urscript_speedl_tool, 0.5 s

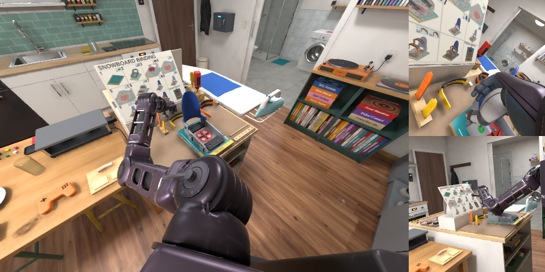R -186 441 582, 0 98 19, 41 -17 90, 24, tips 13 21 105, 20 58 105, 6 57 105, -9 33 56, -18 32 50. Base. Head -78 46. Camera 613, 0 72 69, 100 0 0

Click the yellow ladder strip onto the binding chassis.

speedl(in_tool([0.076, -0.007, 0.053, 0.13, 0.31, 0.62]), a=5)
rq_move(179)
set_thumb([0.000, 0.000, 0.000])
set_index([0.000, 0.000, 0.000])
set_middle([0.000, 0.000, 0.000])
set_ring([0.000, 0.000, 0.000])
set_little([0.000, 0.000, 0.000])
set_base([0.000, 0.000, 0.000])
set_head([0.00, 0.00])
